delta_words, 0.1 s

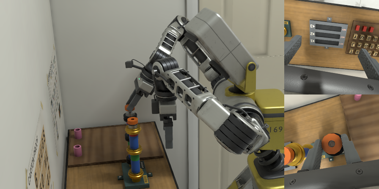R -76 667 1561, -56 83 -4, -8 0 100, 37. L 48 623 1221, 0 100 0, 1 0 -100, 110. Base. Camera 945, -2 37 93, 100 5 0

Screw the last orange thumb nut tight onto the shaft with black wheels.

R left 1 down 1 near 1 cw 18 close 10 L right 0 B500500500
